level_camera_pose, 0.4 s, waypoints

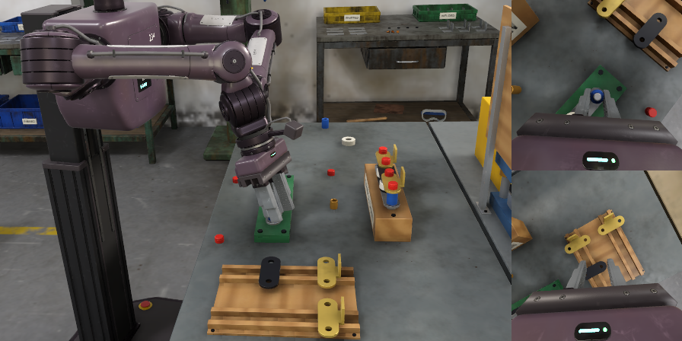R 27 500 923, 30 94 -16, -49 1 -87, 39. L 14 632 1165, 24 88 -40, -85 0 -53, 22. Base. Camera 684, -2 41 91, 100 4 0
R507625481530594484451501413039 L504658541524588460415500447022 B500500500

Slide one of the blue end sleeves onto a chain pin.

L503659541525588460415500447036
